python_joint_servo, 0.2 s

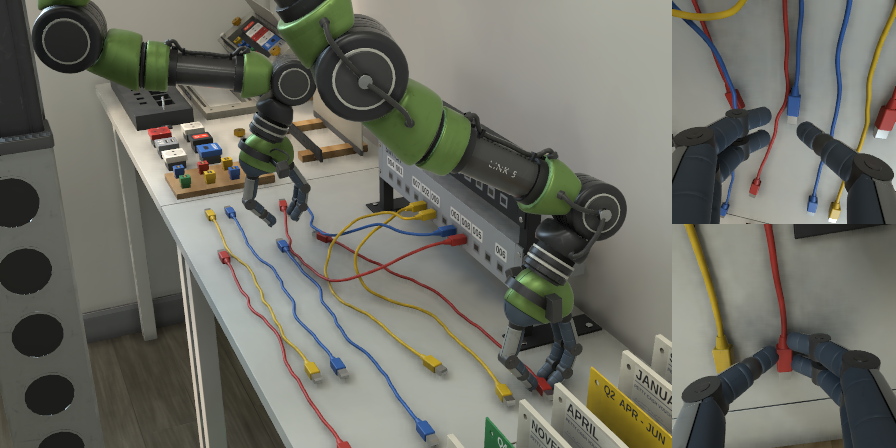R joints 14 25 37 -12 -98 -8, 480 -358 817, 4 -10 -99, 100 -4 4, 8, tips 0 -13 144, 12 11 146, -12 13 146. L joints -14 -17 98 6 -110 14, 302 162 866, 18 2 -98, -98 3 -18, 22, tips 0 20 146, 12 -19 146, -12 -19 147. Torso joints 819. Base. Camera -115 -1194 1527, 32 84 -43, 93 -37 -3
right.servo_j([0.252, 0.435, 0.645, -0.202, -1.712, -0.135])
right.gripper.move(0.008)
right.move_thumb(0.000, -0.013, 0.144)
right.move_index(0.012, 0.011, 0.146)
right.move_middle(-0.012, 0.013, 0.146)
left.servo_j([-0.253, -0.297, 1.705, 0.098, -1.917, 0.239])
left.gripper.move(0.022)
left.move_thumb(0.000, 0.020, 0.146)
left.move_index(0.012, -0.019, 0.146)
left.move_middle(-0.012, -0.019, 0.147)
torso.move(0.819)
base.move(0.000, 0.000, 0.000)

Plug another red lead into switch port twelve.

right.servo_j([0.252, 0.437, 0.637, -0.201, -1.705, -0.133])
right.gripper.move(0.000)
right.move_thumb(0.000, 0.005, 0.136)
right.move_index(0.012, -0.002, 0.140)
right.move_middle(-0.012, -0.002, 0.140)
left.gripper.move(0.023)
left.move_index(0.012, -0.020, 0.146)
